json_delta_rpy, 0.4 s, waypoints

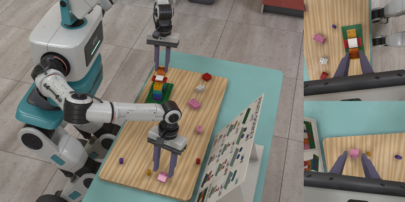R 511 -365 56, -4 -13 -99, -96 28 0, 49. L 389 128 127, 0 -14 -99, -100 -1 0, 30. Base. Camera 733 -1436 1348, -18 73 -66, 97 24 0

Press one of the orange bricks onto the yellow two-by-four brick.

{"left": {"position": {"x": 0.2, "y": 0.1, "z": -2.1}, "grip": 0.16}, "base": {"forward": -0.1, "left": 0.0, "turn_left": 0.0}}
